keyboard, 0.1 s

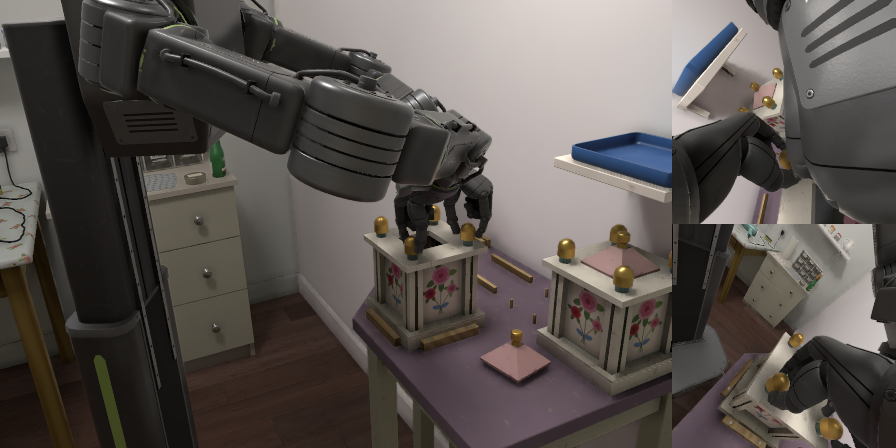R 96 377 834, 0 100 0, -41 0 91, 12, tips 12 22 105, 13 56 105, 6 37 62, -8 33 56, -18 33 50. L 192 377 876, 0 100 1, -87 0 49, 14, tips 13 -20 104, 13 -56 106, 5 -36 62, -8 -33 55, -18 -33 50. Base. Camera 555, -2 37 93, 100 6 0

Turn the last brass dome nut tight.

R> d1 s1 e11 x12 thumb 1 8 -2 index 1 -7 -3 middle 0 0 -1 ring 0 1 -2 little 0 0 -1 L> a1 e11 x8 thumb 1 -6 -2 index 1 6 -1 ring 0 -1 -1 little 0 0 -1
